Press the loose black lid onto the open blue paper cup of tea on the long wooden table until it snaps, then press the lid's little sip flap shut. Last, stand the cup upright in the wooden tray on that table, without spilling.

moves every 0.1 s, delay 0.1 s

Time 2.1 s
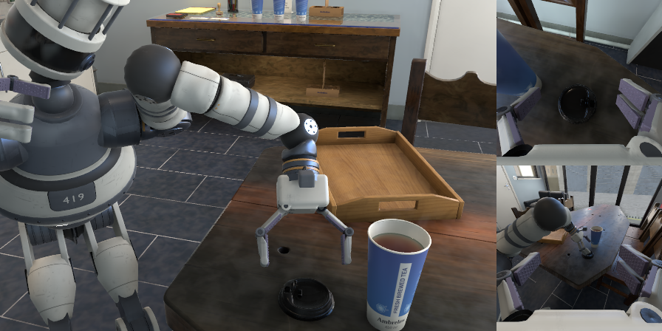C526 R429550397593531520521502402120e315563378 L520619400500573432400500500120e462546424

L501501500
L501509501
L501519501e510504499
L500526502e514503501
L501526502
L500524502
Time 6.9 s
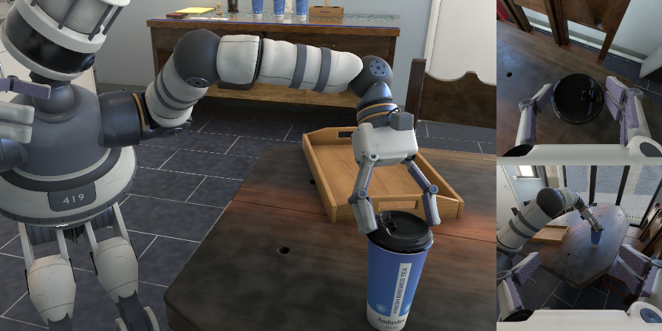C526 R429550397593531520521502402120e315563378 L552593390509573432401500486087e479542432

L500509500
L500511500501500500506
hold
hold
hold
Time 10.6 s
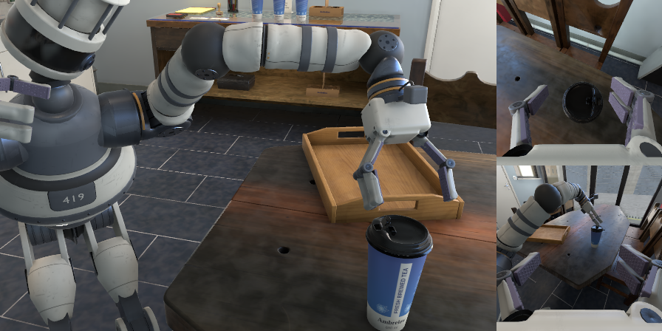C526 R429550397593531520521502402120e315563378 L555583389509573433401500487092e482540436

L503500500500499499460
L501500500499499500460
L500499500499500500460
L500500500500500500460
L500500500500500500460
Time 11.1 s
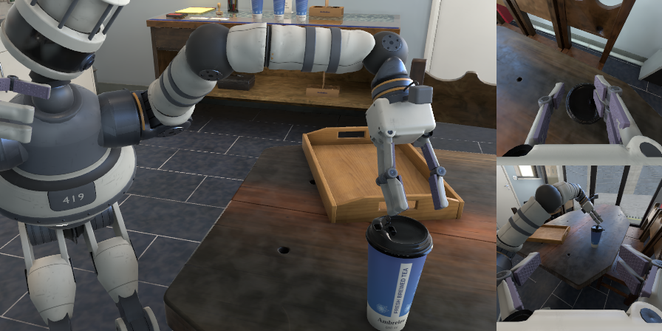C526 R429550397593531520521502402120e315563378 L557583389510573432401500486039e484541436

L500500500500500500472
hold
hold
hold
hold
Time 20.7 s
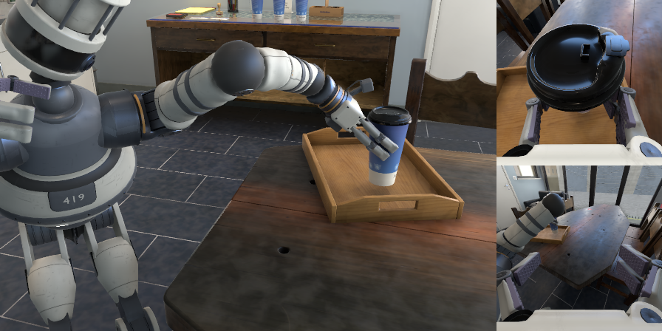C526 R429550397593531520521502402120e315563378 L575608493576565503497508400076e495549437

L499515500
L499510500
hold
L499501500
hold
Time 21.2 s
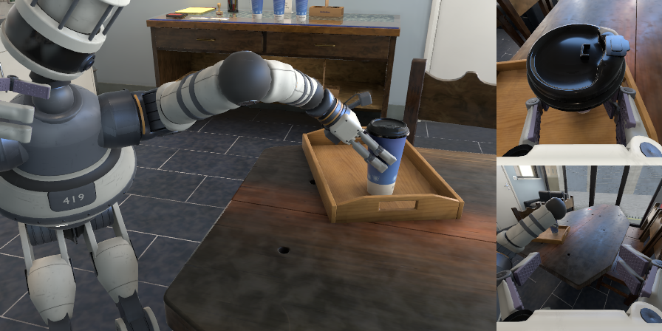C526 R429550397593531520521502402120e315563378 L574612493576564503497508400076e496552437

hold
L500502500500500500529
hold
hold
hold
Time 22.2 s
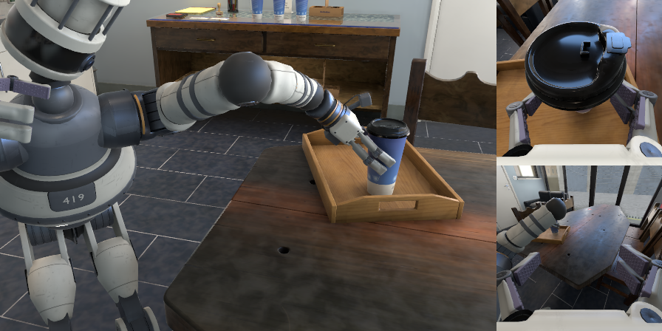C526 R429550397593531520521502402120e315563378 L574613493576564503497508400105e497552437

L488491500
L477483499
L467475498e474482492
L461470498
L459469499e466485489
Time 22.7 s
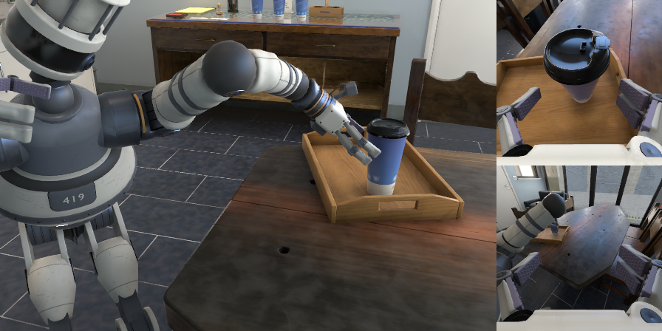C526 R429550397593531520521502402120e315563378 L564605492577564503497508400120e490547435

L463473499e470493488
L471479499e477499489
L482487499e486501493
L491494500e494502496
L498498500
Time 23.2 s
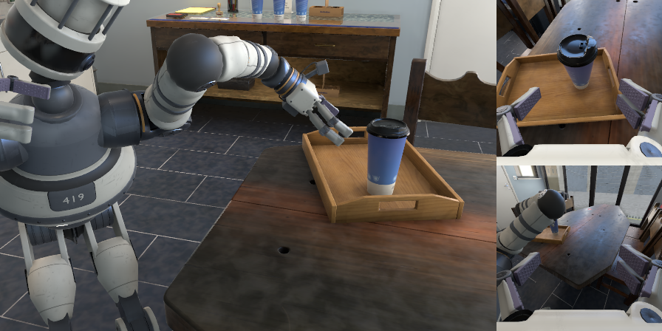C526 R429550397593531520521502402120e315563378 L549594492577564503497508400120e477544430

hold
hold
hold
hold
hold
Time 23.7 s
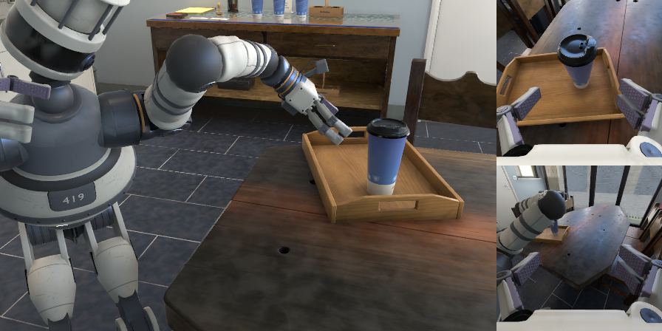C526 R429550397593531520521502402120e315563378 L549594492576564503497508400120e477544430

hold
hold
hold
hold
hold
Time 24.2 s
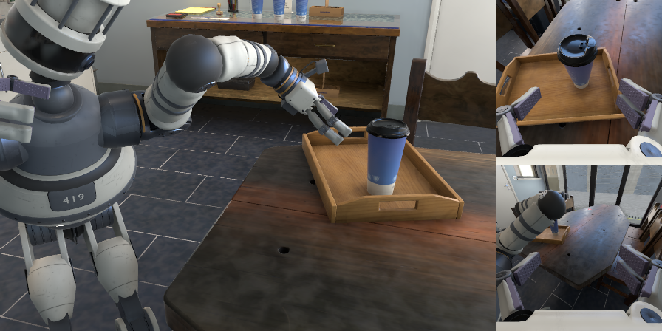C526 R429550397593531520521502402120e315563378 L549594492576564503497508400120e477544430

done
